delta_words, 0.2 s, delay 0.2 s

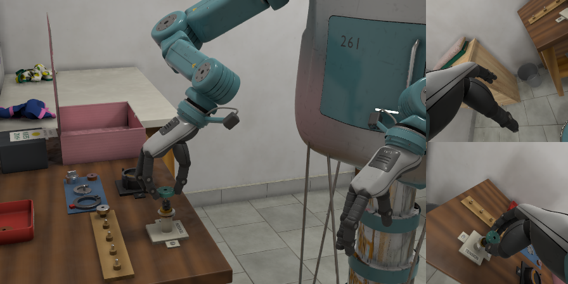R -89 411 912, 0 100 0, -95 0 -30, 27, tips 15 24 124, 24 66 125, 7 67 125. L 241 406 742, 0 100 0, 75 0 66, 96, tips 15 12 123, 21 -106 124, 4 -106 125. Camera 1306, 0 33 94, 100 0 0

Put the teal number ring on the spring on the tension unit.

R right 1 down 11 away 1 close 15t501509498i499496499m500495498 L right 0
